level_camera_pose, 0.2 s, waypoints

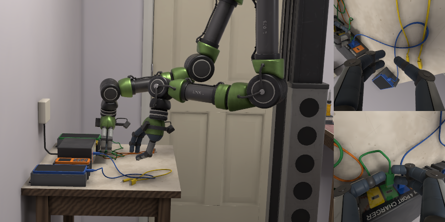R -211 493 1851, 0 89 -45, 12 -45 -88, 11, tips 0 -15 129, 12 12 130, -12 15 130. L -85 438 1667, -47 82 33, 40 53 -75, 17, tips 0 18 146, 12 -16 146, -12 -16 147. Base. Camera 1347, 1 17 98, 100 -3 0
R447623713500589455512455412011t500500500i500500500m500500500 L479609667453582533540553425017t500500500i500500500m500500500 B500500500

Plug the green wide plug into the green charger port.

R447624713500589455512455412000t500503498i500499500m500495498 L481613660462592506575535444016 B500499500
